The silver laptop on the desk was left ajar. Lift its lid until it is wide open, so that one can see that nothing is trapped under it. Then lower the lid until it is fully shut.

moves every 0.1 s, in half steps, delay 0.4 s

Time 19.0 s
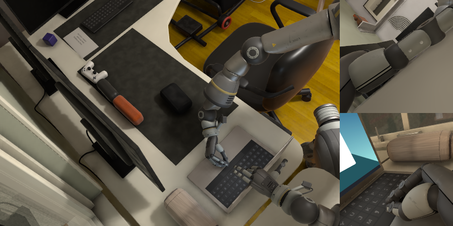C558 R499806370561555443439486422000t512535604i518542606m503541605r491536598l484539589e533735442 L519766342454576545554565446003t604484534i517469584m505468584r489407601l470399575e619760279

Lm502506490
Li502507491m503506490
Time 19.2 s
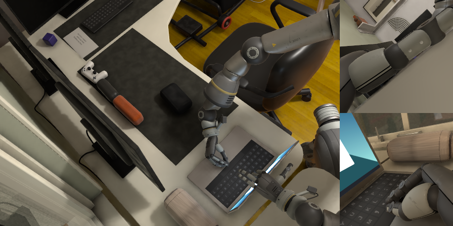C558 R499806370561555443439486422000t512535604i518542606m503541605r491536598l484539589e533735442 L522767340455576546553565446003t604484534i516470583m504469583r489407601l470399575e623757277

L500504493
hold
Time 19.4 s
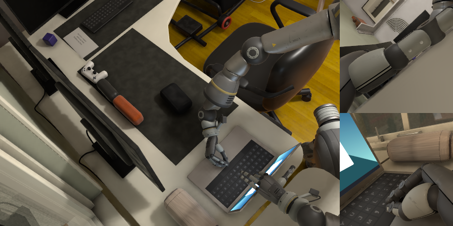C558 R499806370561555443439486422000t512535604i518542606m503541605r491536598l484539589e533735442 L523767339455577546553564445002t604484534i516470583m504469583r489407601l470399575e625757277

Li499507492m500506490
Li498507492m499506490
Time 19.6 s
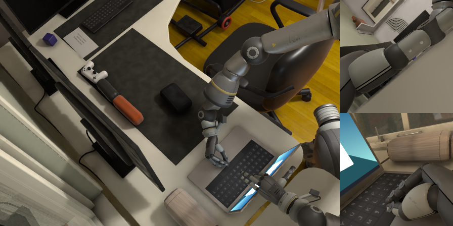C558 R499806370561555443439486422000t512535604i518542606m503541605r491536598l484539589e533735442 L523767338455577546553564445002t604484534i517470583m505469582r489407601l470399575e625756277

Lm498506490
Li497506491m498506490
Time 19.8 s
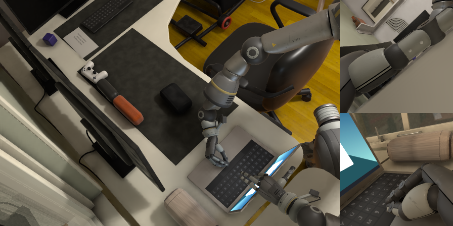C558 R499806370561555443439486422000t512535604i518542606m503541605r491536598l484539589e533734442 L523767338455577546553564444002t604484534i517470583m505469583r489407601l470399575e625756277

Li497506490m498506490
Lm499506490
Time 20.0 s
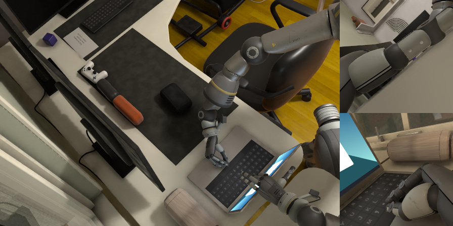C558 R499806370561555443439486422000t512535604i518542606m503541605r491536598l484539589e533734442 L523767338455577546553564444002t604484534i517471583m505469582r489407601l470399575e625756277

Li499507490m501506490
Li501507490m502506491
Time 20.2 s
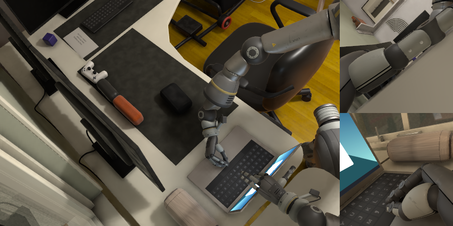C558 R499806370561555443439486422000t512535604i518542606m503541605r491536598l484539589e533735442 L523767339455577546553564445002t604484534i516471583m504469582r489407601l470399575e625756277

Lm503506491
Li502507490
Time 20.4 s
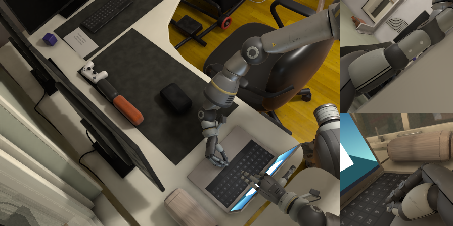C558 R499806370561555443439486422000t512535604i518542606m503541605r491536598l484539589e533735442 L523767339455577546553564445002t604484534i516471583m504469582r489407601l470399575e625756277

Li502507490m503506492
Lm502506492
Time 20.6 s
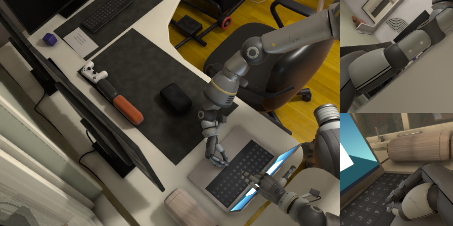C558 R499806370561555443439486422000t512535604i518542606m503541605r491536598l484539589e533735442 L523767339455577546553564445002t604484534i516471583m504469582r489407601l470399575e625756277

Li499506490m500506492
Li498506490m498506492
